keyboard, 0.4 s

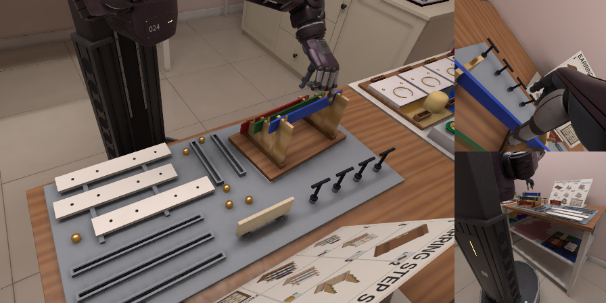R 241 401 605, -8 98 -16, 61 -8 -79, 47, tips 13 0 106, 14 82 106, 5 37 79, -9 36 80, -19 38 79. Base. Camera 1399, 5 72 69, 100 -8 0

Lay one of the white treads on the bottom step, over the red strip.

> z13 thumb 0 -1 -1 middle 0 2 -5 ring 1 2 -8 little -1 2 -13
